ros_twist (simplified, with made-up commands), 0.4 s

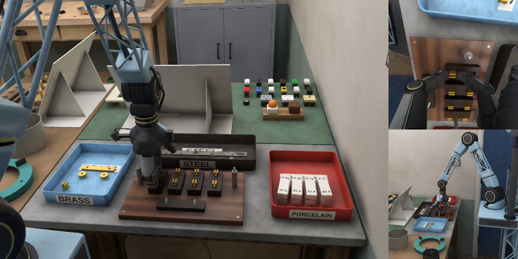R 531 -131 45, 0 0 -100, 100 7 0, 14, tips 0 -22 176, 30 125 157, 0 16 178, -30 124 157. Camera -278 -450 686, 84 20 -50, 20 -98 -6

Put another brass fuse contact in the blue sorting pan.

twist: {linear: {x: 0.000, y: -0.001, z: 0.035}, angular: {x: 0.00, y: 0.00, z: 0.00}}
gripper: {position: 0.000}
thumb: {thumb_x: 0.000, thumb_y: 0.021, thumb_z: -0.008}
index: {index_x: 0.000, index_y: -0.026, index_z: 0.019}
middle: {middle_x: 0.000, middle_y: -0.032, middle_z: -0.015}
ring: {ring_x: 0.000, ring_y: -0.026, ring_z: 0.022}
